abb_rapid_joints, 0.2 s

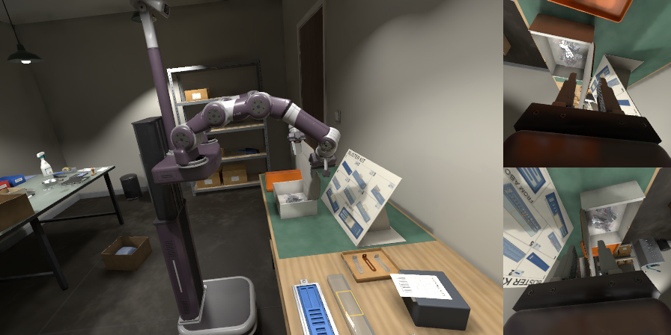R joints 13 61 11 56 -142 -67 57, 585 -174 233, -1 59 -81, -100 -2 0, 40. L joints 13 60 12 56 -142 -66 57, 582 180 227, 0 -58 -81, 100 0 -1, 40. Torso joints 886. Base. Camera 304 -1129 618, 0 95 -32, 99 -3 -11
T_ROB_R: MoveAbsJ [12.5,61.3,10.5,55.7,-141.6,-67.4,56.6], vmax, fine, tool0;
T_ROB_R: g_MoveTo 39.5;
T_ROB_L: MoveAbsJ [13.1,60.4,12.0,56.2,-141.7,-66.3,56.5], vmax, fine, tool0;
T_ROB_L: g_MoveTo 39.6;
Set_torso [886.4];
Set_base [0.0,0.0,0.0];

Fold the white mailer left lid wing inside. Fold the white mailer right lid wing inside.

T_ROB_R: MoveAbsJ [11.8,61.6,11.2,56.1,-140.9,-65.8,56.1], vmax, fine, tool0;
T_ROB_L: MoveAbsJ [12.3,60.9,12.6,56.3,-141.0,-64.8,56.1], vmax, fine, tool0;
Set_base [-0.1,0.0,0.0];
